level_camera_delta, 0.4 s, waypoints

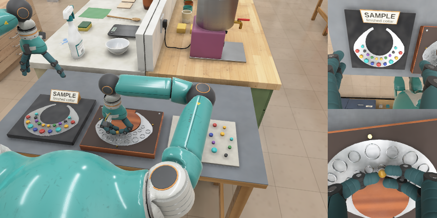R -176 716 649, 0 100 0, -98 0 20, 6, tips 0 -13 129, 12 12 130, -12 8 130. L -454 526 785, 0 100 0, 99 0 -15, 126, tips 0 75 145, 12 -74 147, -12 -74 147. Base. Camera 757, 0 67 74, 100 0 0

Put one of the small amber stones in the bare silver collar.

R500507500500500500498t500501500i500499499m500500499 L500500500 B500500500
